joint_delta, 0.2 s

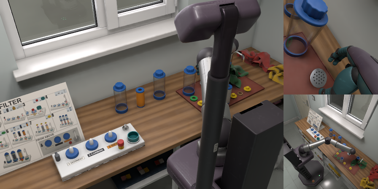R joints 31 72 -42 44 80 77 -99, 603 -397 885, 0 0 -100, 87 49 0, 67, tips 15 6 124, 24 88 125, 6 87 126, -10 41 66, -22 40 59. Torso joints 667. Base. Camera -507 595 1868, 70 -37 -61, -49 -87 -4

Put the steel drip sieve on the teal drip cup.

R499508505504503487490501t500500500i500500500m500500500l500500499 B500500500
